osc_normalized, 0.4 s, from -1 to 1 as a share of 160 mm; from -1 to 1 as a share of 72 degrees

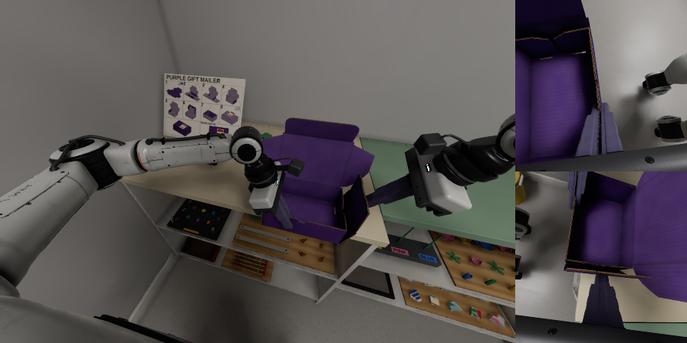R 483 -177 987, 23 35 -91, 97 -6 22, 0. L 423 8 906, 0 -42 -91, -100 2 0, 3. Base. Head 15 42. Camera 151 22 1329, 72 19 -67, 26 -97 0

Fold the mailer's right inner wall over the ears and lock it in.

[0.042, 0.143, -0.003, -0.059, 0.025, -0.006, 0.99, 0.000, 0.000, 0.000, 0.000, 0.000, 0.000, 1.00, 0.000, 0.000, 0.000, 0.000, 0.000]
